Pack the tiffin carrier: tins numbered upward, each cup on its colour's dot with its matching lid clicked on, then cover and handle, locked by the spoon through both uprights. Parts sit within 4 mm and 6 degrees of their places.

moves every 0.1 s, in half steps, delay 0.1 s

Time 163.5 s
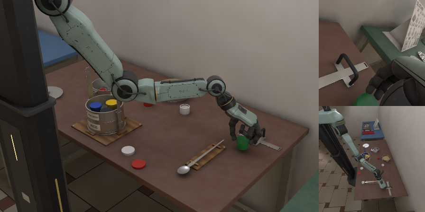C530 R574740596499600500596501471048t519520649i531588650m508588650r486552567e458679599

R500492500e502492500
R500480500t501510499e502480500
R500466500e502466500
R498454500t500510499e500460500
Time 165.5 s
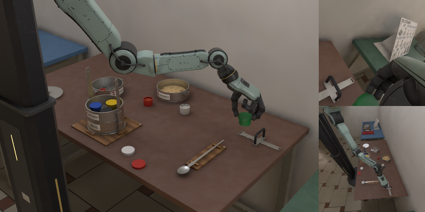C530 R574711596499600500596501471049t519520649i531588650m508588650r486552567e458650599

R475500518500498500500
R454502537500496500500
R430504556500496500500
R411504573500494500500
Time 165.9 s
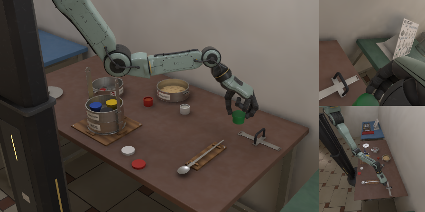C530 R562712606500600500596500473049t519520649i531588650m508588650r486552567e448656601

R399504582500494502500
R394506586500494502500
R396508586500492502500
R396508586500492502500
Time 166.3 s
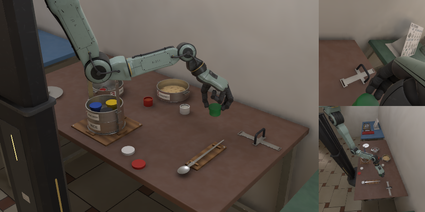C530 R542713622500600500598500478049t519520649i531588650m508588650r486552567e428663604

R394506586502492502500
R394506586502492502500
R394506586502492502500
R394506586500494502500
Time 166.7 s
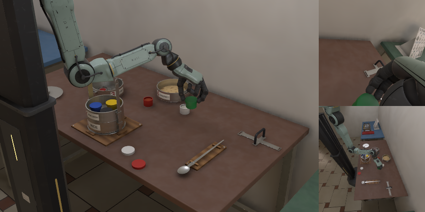C530 R516714644500600500599500484049t519520649i531588650m508588650r486552567e412665602

R396508586500494502500
R399508584502492504500
R401506582502492504500
R401506582502492502500
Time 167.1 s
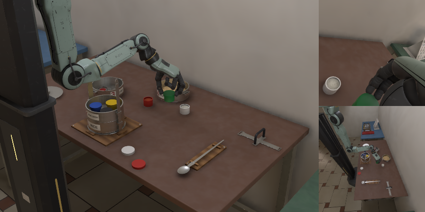C530 R493715662500600500599500489049t519520649i531588650m508588650r486552567e405666598

R401506582502492502500
R399506582502492504500
R401506582500494504500
R398506586500494502500
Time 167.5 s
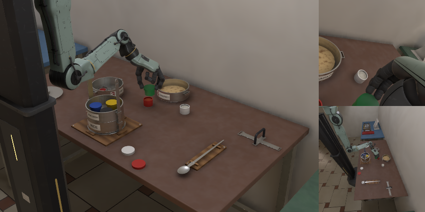C530 R474716677500600500600500493049t519520649i531588650m508588650r486552567e405666599

R396506588502492502500
R394508586502492504500
R394508586500492504500
R394514586
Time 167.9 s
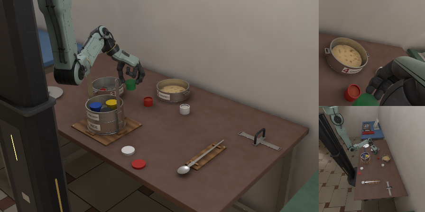C530 R451718696500600500600500499049t519520649i531588650m508588650r486552567e406665607

R396522586502496504500
R399530582
R401534576500500502500
R418530559
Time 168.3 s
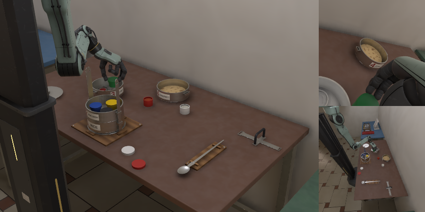C530 R428724713500600500600500500049t519520649i531588650m508588650r486552567e403662624

R443522543
R468512524
hold
R500500500
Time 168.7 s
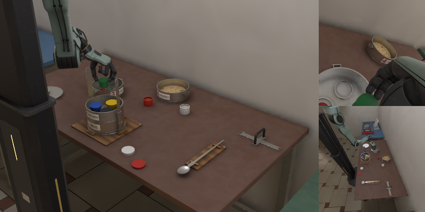C530 R420728719499600499600501500049t519520649i531588650m508588650r486552567e400660630

hold
hold
R502522502498502502500
R504544504494502502500
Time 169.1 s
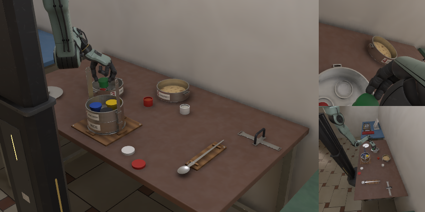C530 R420730719498600499600502499049t519520649i531588650m508588650r486552567e400660631

R504550504494500500500
R502548502
R500538500
R500524498
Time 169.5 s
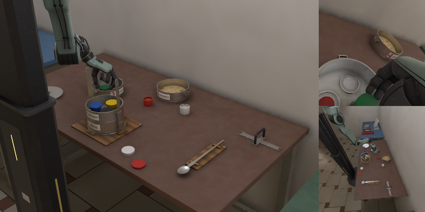C530 R421741720499600496600501499049t519520649i531588650m508588650r486552567e400658636

R500510498
R500502500
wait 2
Rt500505500i500498500m500497499
Rt501500500i501500500m500499500
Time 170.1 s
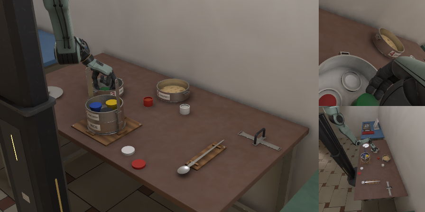C530 R421742720499600496600501499051t519518649i531589650m508589650r486552567e400658636

Rt500499500i500501500m500501500
hold
Rt500499500i499501500m500501500
Ri500502500m500502500
Rt500496500i500504500m500505500
Rm500504500
Rt500499500i500504500m500503500r500498503
Rt501502500i500502500r500497507
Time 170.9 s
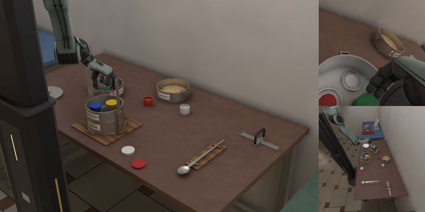C530 R421742720499600496600501499060t519515649i531593650m508594650r486552568e400658636

R500492500r501497508
R500476500r500499507
R500460500t500501500r500500505
R500448498r500500503
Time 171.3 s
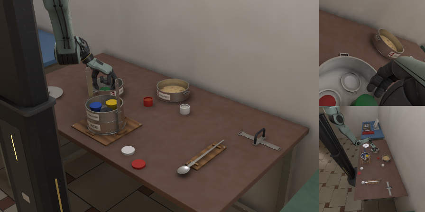C530 R421738720499600497600501499058t519517649i531594650m508595650r486549577e400659635

R500448498
R500458500
R500474500r500500501
R502490500
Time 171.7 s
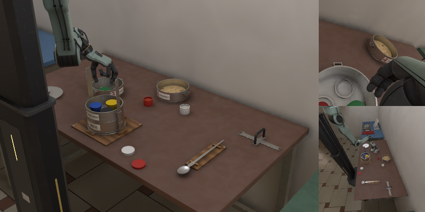C530 R421727720499600497600501499058t519517649i531594650m508595650r487549579e400660633

hold
R500500500
hold
R506498494500498500500t500497500i500503500m500503500
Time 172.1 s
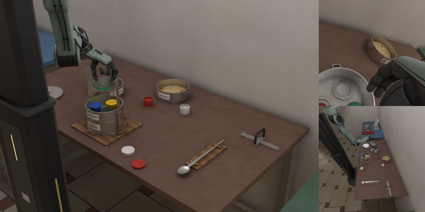C530 R421727720499600496600501499058t519517649i531594650m508595650r487549580e400659633

R521498483500492500500
R544498463502484500500
R570496442502476500500
R587494427502470500500
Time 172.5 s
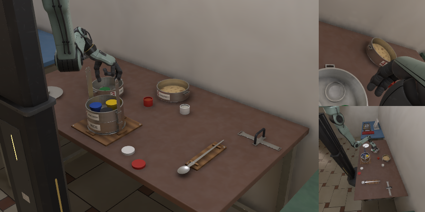C530 R430727712499600497599502511063t519515649i531597650m508597650r487549580e404663620

R595494420502468500500
R595494422502468500500
R587494429502470498500
R578494435502472498500
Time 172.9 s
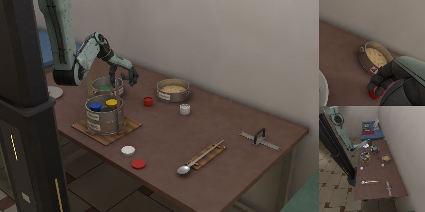C530 R451725695498600498594503535064t519515649i531597650m508597650r487549580e404666599

R572496438502474498500
R570496442502478498500
R567496446502478498500
R564498446502478498500
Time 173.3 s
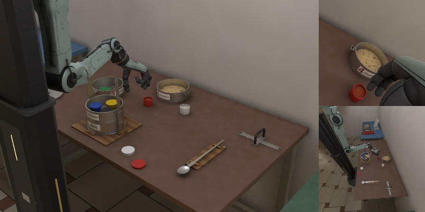C530 R466724683498600499585502552064t519515649i531597650m508597650r487549580e399665590

R560500446502478498500
R556500443500478498500
R548502443500476498500
R538508442500474498500
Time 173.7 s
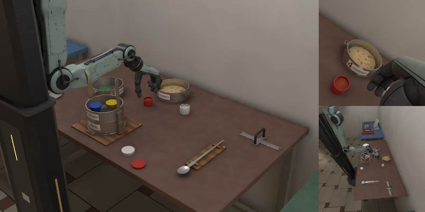C530 R479724669499600500573501569064t519515649i531597650m508597650r487549580e395665590

R532512442498472498500
R528512440498470500500
R520514431498470500500
R515518425498470500500
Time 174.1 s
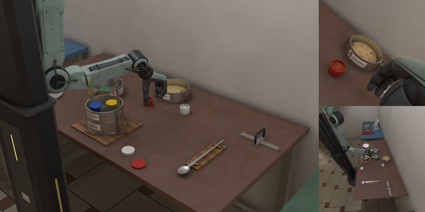C530 R485727654499600500555501583064t519515649i531597650m508597650r487549580e393665593

R509520420498472500500
R500520412498482500500
R486522403
R476522400498498500500
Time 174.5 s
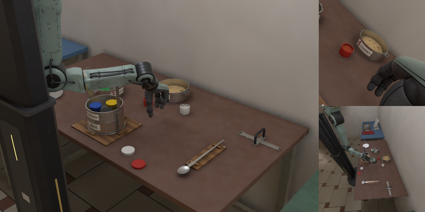C530 R484731637500600500546500589064t519515649i531597650m508597650r487549580e390665596

R474520402
R474520406
R474518408496496502500
R476516408496490502500
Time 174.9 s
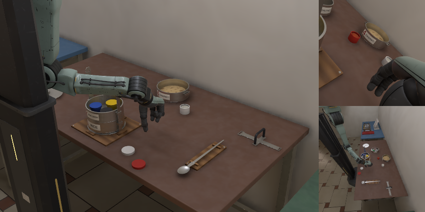C530 R478735613500600501543499590064t519515649i531597650m508597650r487549580e386664601

R476514406496490502500
R476512404496490502500
R476512404496488504500
R476512402496488504500
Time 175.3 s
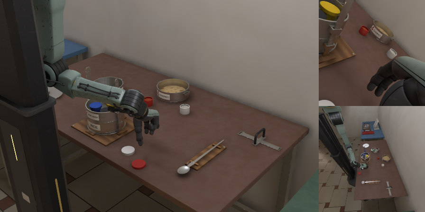C530 R473738595501600501537499593064t519515649i531597650m508597650r487549580e392665604

R475514394496488504500
R476512408496490504500
R484508435496494504500
R490504463496496504500
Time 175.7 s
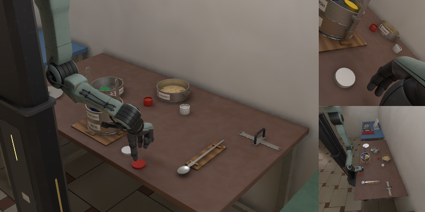C530 R469740576501600501530499595064t519515649i531597650m508597650r487549580e401666601

hold
hold
hold
R500504500t500501500i500499500m500499500
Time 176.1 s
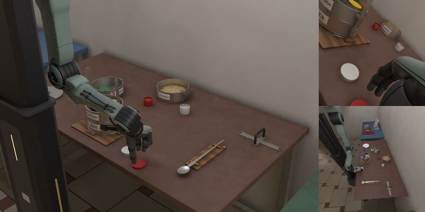C530 R468740574500600499529501596064t519515649i531597650m508597650r487549580e401666600

R500518498
R500530498
R500534500
R502534500
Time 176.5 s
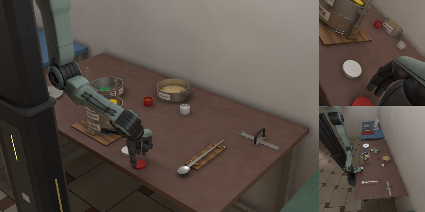C530 R468746574499600499529501596062t519515649i531596650m508597650r487549580e403666599

R502530500
R500522500
R498512500
Rt500502500i500498500m500498500
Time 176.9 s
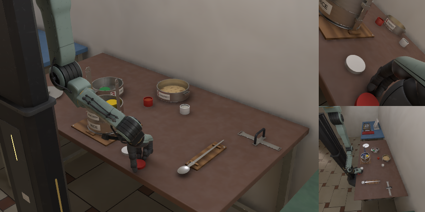C530 R468750574500600500529500596062t519516649i531596650m508597650r487549580e404666598

R500508500498500502500t500505500i500495500m500495500
hold
Ri500495500m500495500
Rt500505500i499494500m500495500
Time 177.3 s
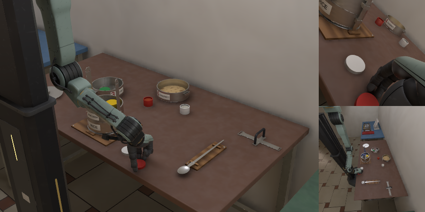C530 R468750574499600500529500596056t519518649i531596650m508591650r487549580e404666598

Rm500495500
Rm500495500
Rt500500499m500501500
Ri500494500m500501500
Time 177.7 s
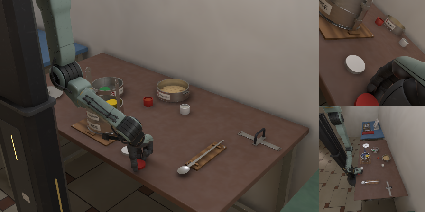C530 R468750574499600500529500596053t519519649i531594650m508588650r487549580e404666598

hold
hold
Ri500494499
hold
hold
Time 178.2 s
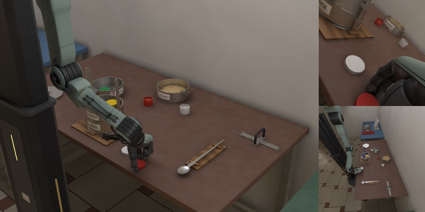C530 R469750574499600500529500596053t519519648i531592650m508589650r487549580e404666598

Ri499495500
hold
hold
Ri500495500
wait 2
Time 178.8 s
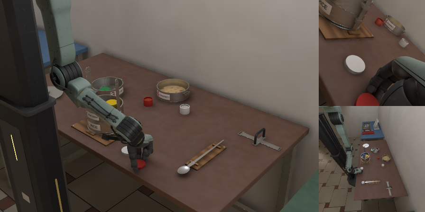C530 R469750574500600500529500596052t519519648i531589650m508589650r487549580e404666598

Ri500494500
hold
R496508498t500502501i499498500
Rt501506500i499497499m500497499r500500499
Rt501510499i499494499m500496499r500500496
Rm500496499
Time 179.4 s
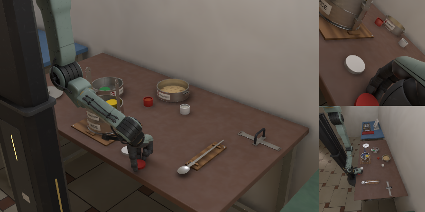C530 R468750574499600500529500596049t519521649i531589650m508589650r487549578e404666598

Rm500495499r500500496
Rt500508499i499493499r500500497
Rr500500497
Rr500501497
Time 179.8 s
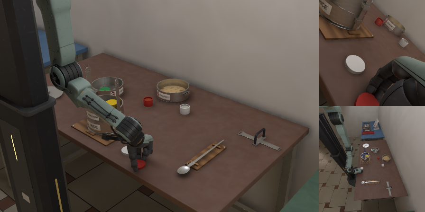C530 R468750574499600500529500596048t519521648i531589650m508588650r487549574e404666598

hold
R498504500i500493499r500501497
R500490502
R499472510498498500500r500501497
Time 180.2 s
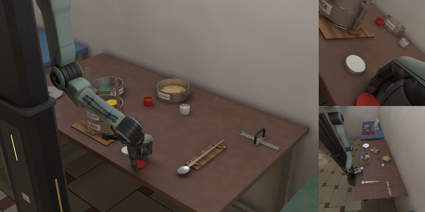C530 R468749574499600500529501596048t519521649i531588650m508588649r486550570e404666598

R504468538498490500500
R506476570498480500500
R508482591500476500500
R510482597502474500500
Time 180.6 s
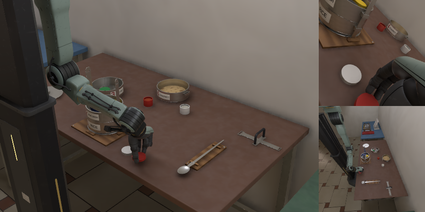C530 R470743588499600498517502598048t519521649i531588650m508588649r486551568e399666601

R510484599502474500500
R510484599502476498500
R510484597504476498500
R510484599504474500500
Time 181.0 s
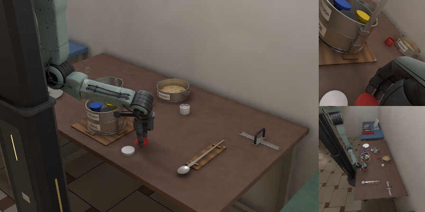C530 R472740609500600497498503600048t519521649i531588650m508588649r486551568e396665600

R510484601504474500500
R512484603504474500500
R511484605504474500500
R511484607504474498500
